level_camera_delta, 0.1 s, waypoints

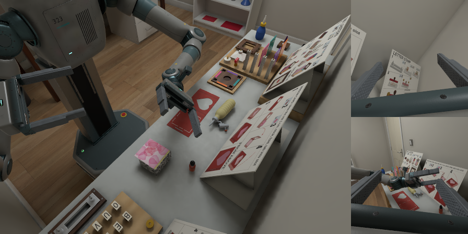R -275 384 401, 90 7 44, 41 24 -88, 128. L 8 496 379, 13 -21 -97, -70 -71 6, 128. Base. Camera 778, -2 78 63, 100 2 0

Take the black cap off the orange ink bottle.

R501500501500500500500 L508552492509495497500 B499499500
